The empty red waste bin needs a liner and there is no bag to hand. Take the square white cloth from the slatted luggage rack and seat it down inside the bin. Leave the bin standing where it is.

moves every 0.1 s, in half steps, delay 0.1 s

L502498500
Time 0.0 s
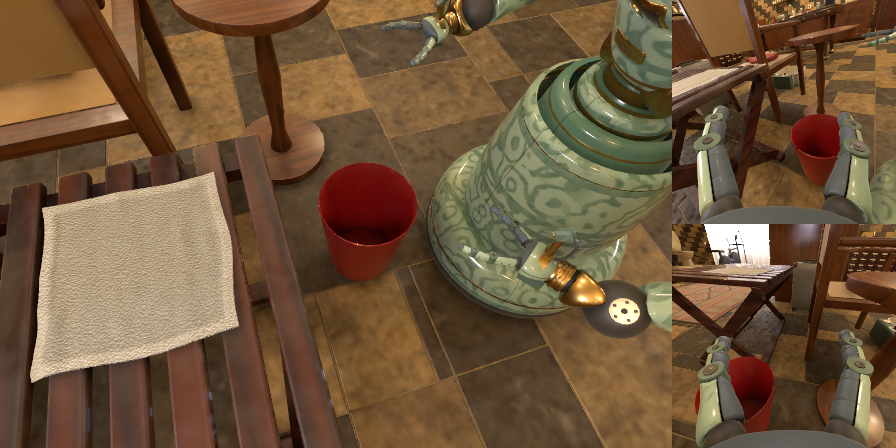C561 R523615412412507452452491587083t500451596i500549597e617588447 L542612314424507565564526572083t500550596i500451597e631581285

E506491
R502498500 E519472
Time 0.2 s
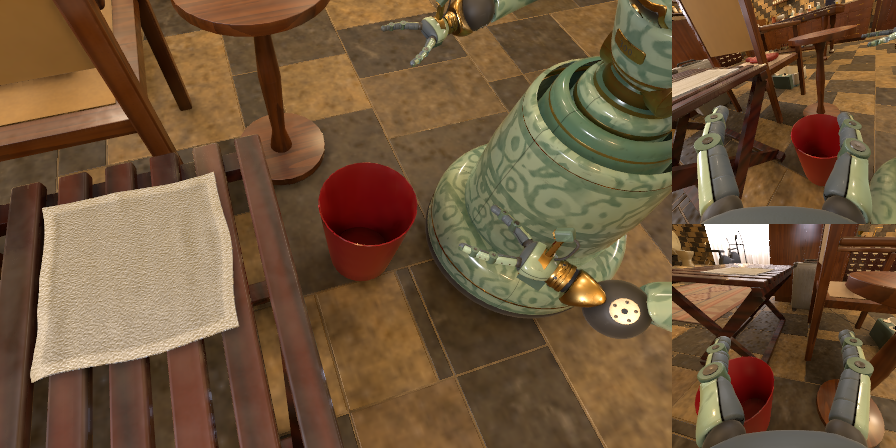C561 R523615412412507452452491587083t500451596i500549597e617588447 L542612314424507565564526572083t500550596i500451597e631581285

E531453
E534449
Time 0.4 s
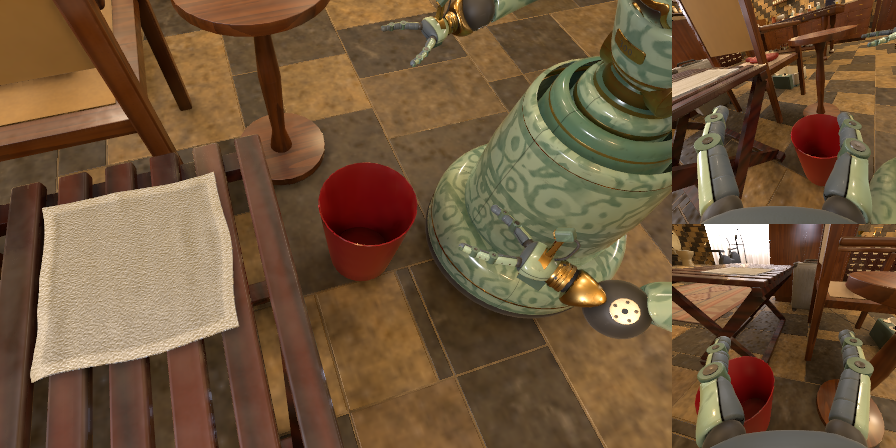C561 R523615412412507452452491587083t500451596i500549597e617588447 L542612314424507565564526572083t500550596i500451597e631581285

E524464
hold
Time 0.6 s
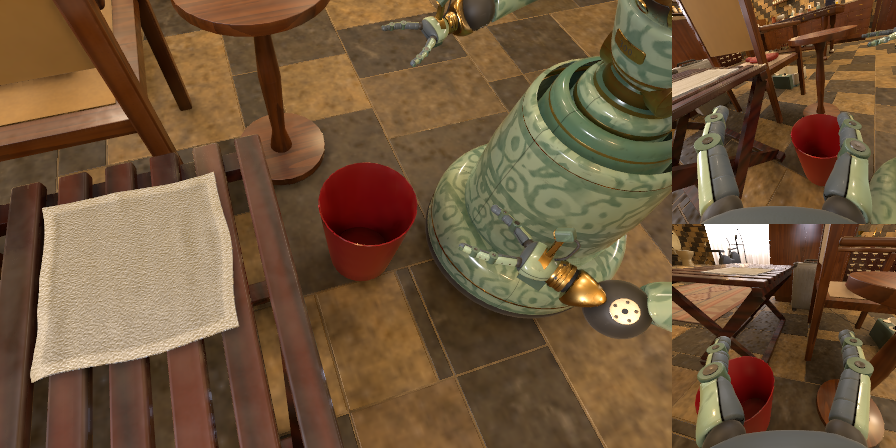C561 R523615412412507452452491587083t500451596i500549597e617588447 L542612314424507565564526572083t500550596i500451597e631581285

hold
hold
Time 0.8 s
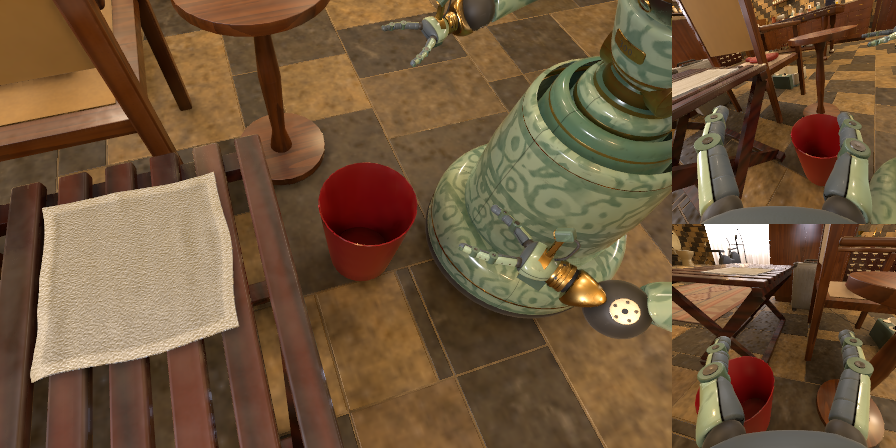C561 R523615412412507452452491587083t500451596i500549597e617588447 L542612314424507565564526572083t500550596i500451597e631581285

hold
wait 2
L483486500500494494500t500495500i500507500
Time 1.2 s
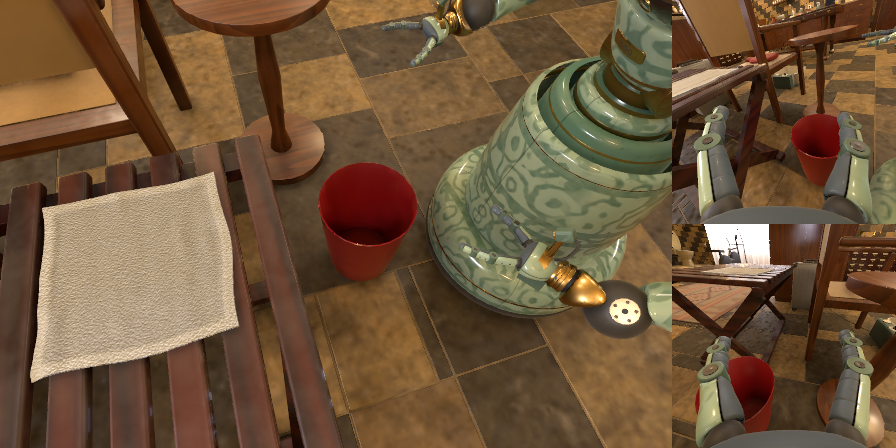C561 R523615412412507452452491587083t500451596i500549597e617588447 L542612314424507565564526572083t500550596i500451597e631581285

L464474500500486487500t500488500i500511500
L447464501500480483500t500487503i500518504
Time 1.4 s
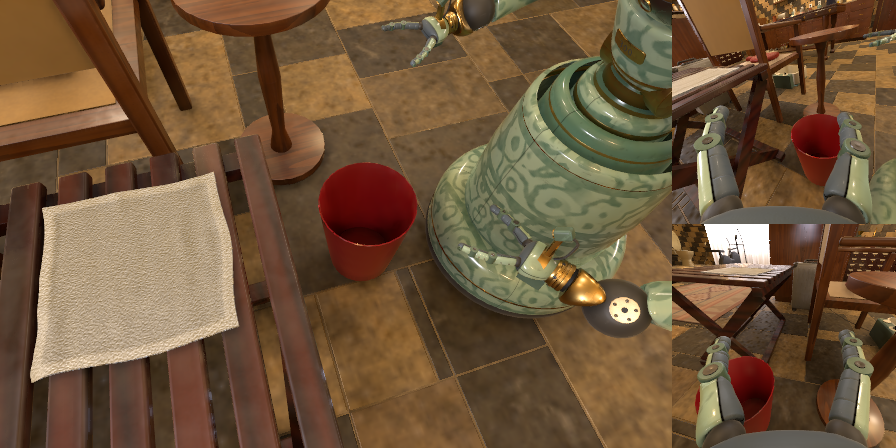C561 R523615412412507452452491587083t500451596i500549597e617588447 L540611314423509564564525573083t500549597i500452597e631580284

L435458499501476479500t500499500i500502500
L433458498501476479500t500501499i500502499
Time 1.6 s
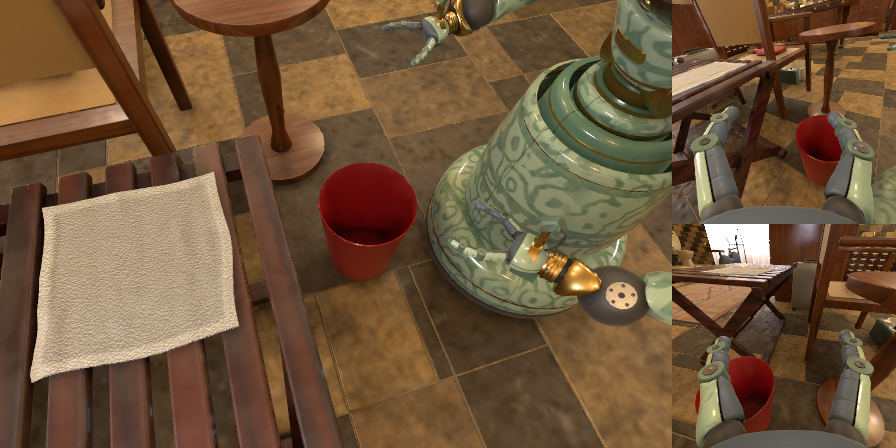C561 R523615412412507452452491587083t500451596i500549597e617588447 L535607314420514558560521578068t500540597i500461598e627578281

L437462499501476479500t500502498i500497498
L439464498501478479500t500498499i500500499
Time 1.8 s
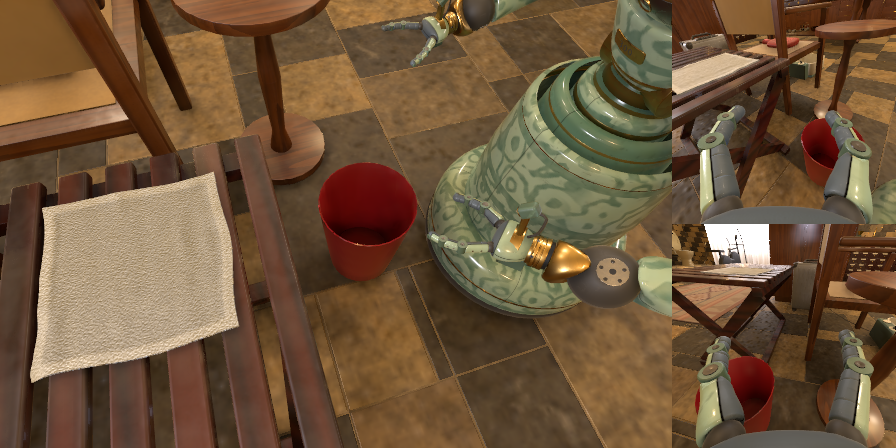C561 R523615412412507452452491587083t500450596i500549597e617588447 L527603314416520551554516583067t500541597i500462598e621574276

L438466496500478481500t500494500i500509500e423450471
L436468495500478481500t500477499i500533495e427464485
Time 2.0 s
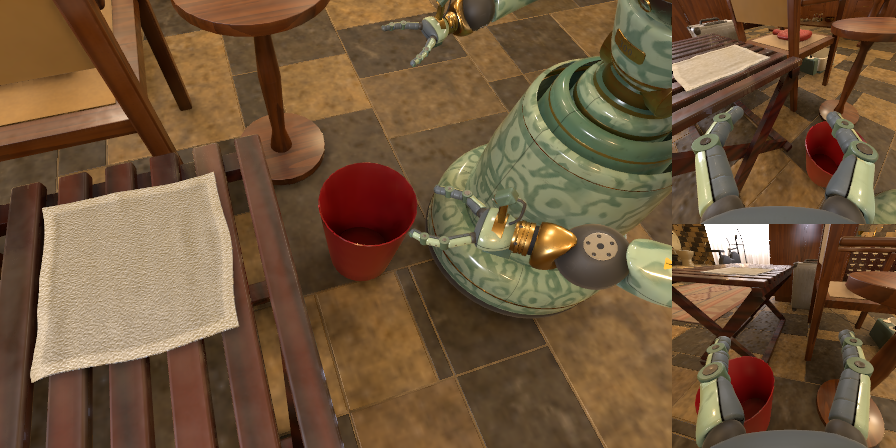C561 R523615412412507452452491587083t500450596i500549597e617588447 L520599313414526544548511587067t500540596i500462597e612568272

L431470497501476479500t500499500i500500499
L424466499501474477500i500491499
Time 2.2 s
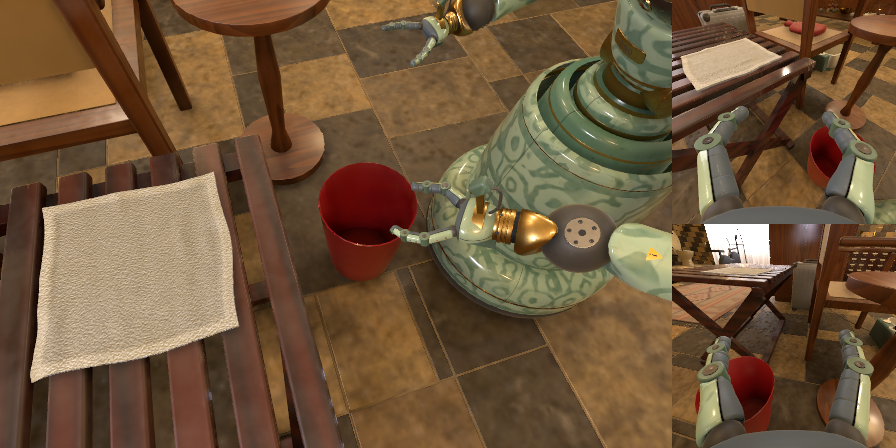C561 R523615412412507452452491587083t500450596i500549597e617588447 L513596312413532536541508591050t500533597i500472597e605564270

L420466498500474477500
L420468498500474477500
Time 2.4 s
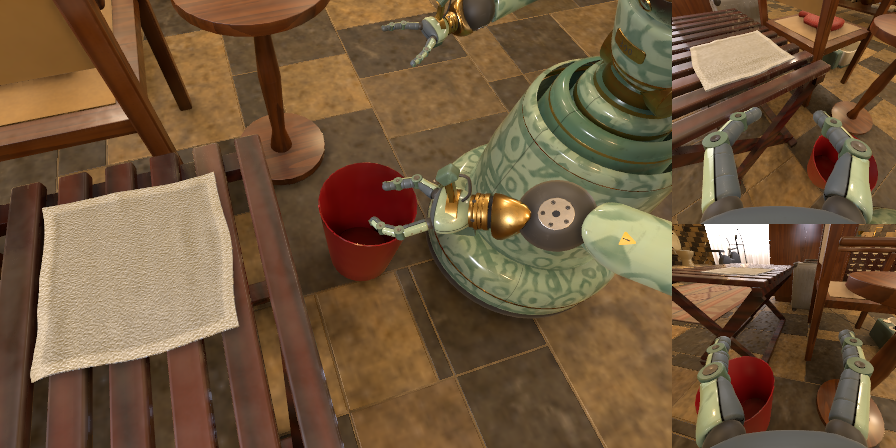C561 R523615412412507452452491587083t500450596i500549597e617588447 L505593312413540528532504595050t500533597i500472597e596561270

L422472499502474475500
L424474499502474475500
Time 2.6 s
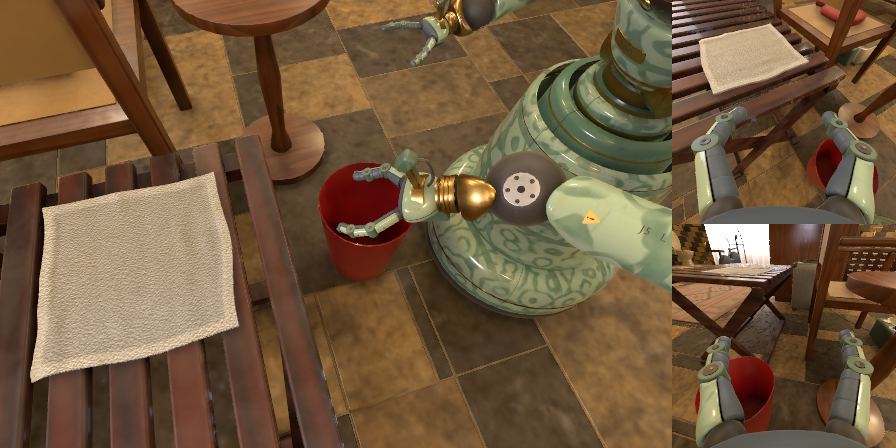C561 R523615412412507452452491587083t500450596i500549597e617588447 L496590311414548519523502597062t500537597i500464597e586559272

L424476499500474477500e415476538
L424478499500474477500e417474545
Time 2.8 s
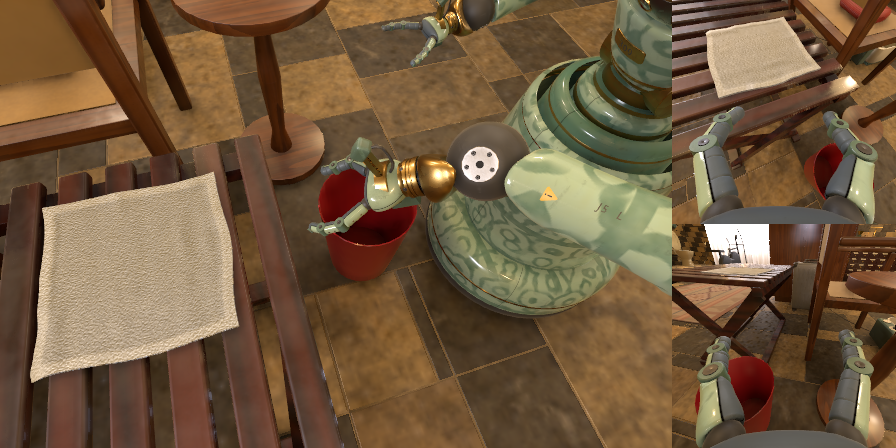C561 R523615412412507452452491587083t500450596i500549597e617588447 L487588311418556511513499599063t500537597i500463597e577557275

L429482499501474477500e420478553
L431486497501472477500e424480563
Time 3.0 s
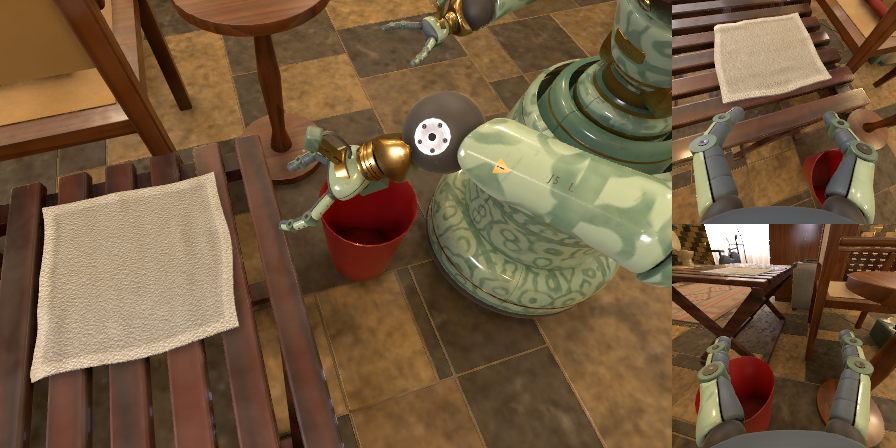C561 R523615412412507452452491587083t500450596i500549597e617588447 L479586311422563503503499600063t500538597i500463596e568554280

L433488498500472477500e427478572
L439492498501474479500
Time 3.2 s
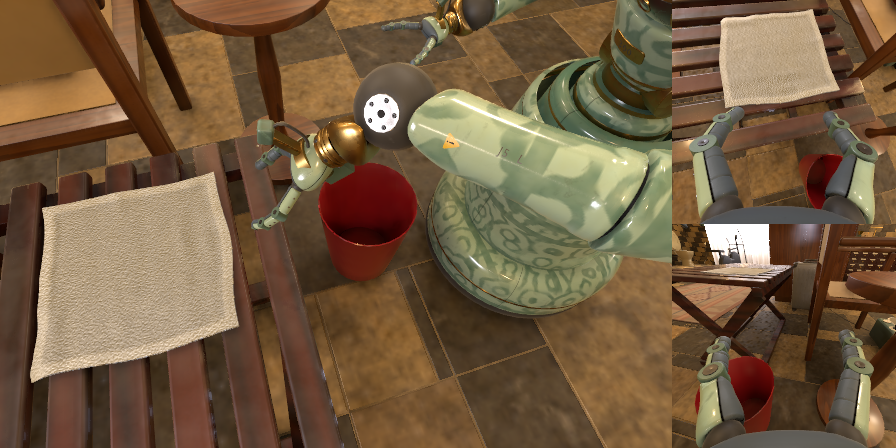C561 R523615412412507452452491587083t500450596i500549597e617588447 L471584310428570496493498600063t500538597i500463596e560552286

L452496498500480481500
L469498498501486485500
